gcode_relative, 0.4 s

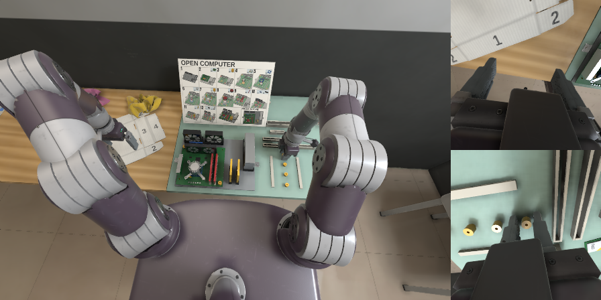R 436 -244 10, 0 0 -100, 100 3 0, 26. L 369 425 152, 1 0 -100, 0 -100 0, 94. Base. Camera 8 5 808, 48 2 -88, 5 -100 0

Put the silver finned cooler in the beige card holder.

T1 G91 G1 X-0.1 Y0.2 Z6.8
